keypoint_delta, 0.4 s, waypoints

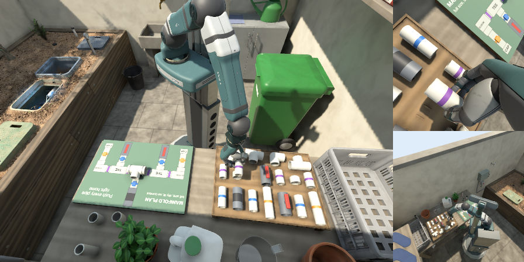R 163 704 363, 59 80 -12, -78 60 16, 27, tips 15 25 124, 24 67 126, 7 67 125. Base. Camera 1732, -2 79 61, 100 2 0

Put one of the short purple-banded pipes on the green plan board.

R352493479489509569512491545t502521494i498489496m499491496 B500500500
